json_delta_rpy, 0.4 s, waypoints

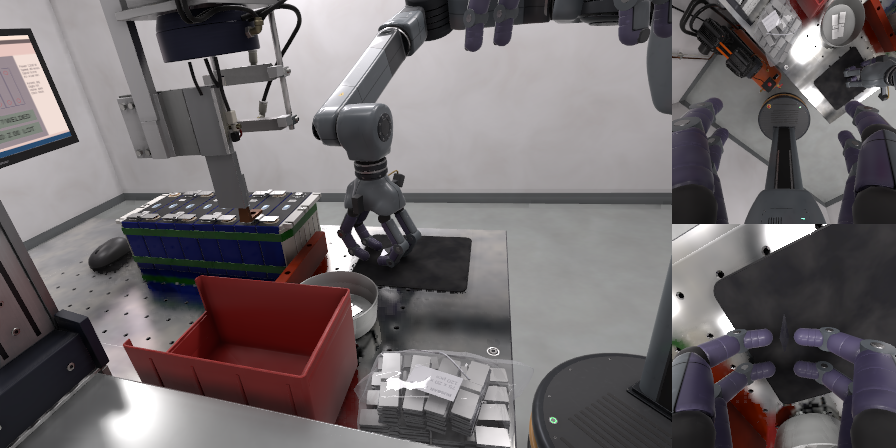R 584 -299 -1, 0 0 -100, -40 92 0, 23, tips 22 -21 156, 22 21 156, -22 21 156, -22 -21 156. L 534 17 391, 0 0 -100, 0 -100 0, 151, tips 22 88 176, 22 -88 176, -22 -88 176, -22 88 176. Camera 917 323 415, -34 -84 -42, -89 43 -13

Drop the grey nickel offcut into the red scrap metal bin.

{"right": {"position": {"x": 0.4, "y": 0.2, "z": -2.8}, "rotation": {"roll": 0.0, "pitch": 0.1, "yaw": 0.0}, "grip": 0.06, "thumb": {"thumb_x": 0.0, "thumb_y": 7.0, "thumb_z": -0.1}, "index": {"index_x": 0.0, "index_y": -7.7, "index_z": -0.1}, "middle": {"middle_x": 0.0, "middle_y": -7.8, "middle_z": -0.1}, "ring": {"ring_x": 0.0, "ring_y": 7.7, "ring_z": -0.1}}, "left": {"position": {"x": 0.7, "y": 0.0, "z": -0.1}}}
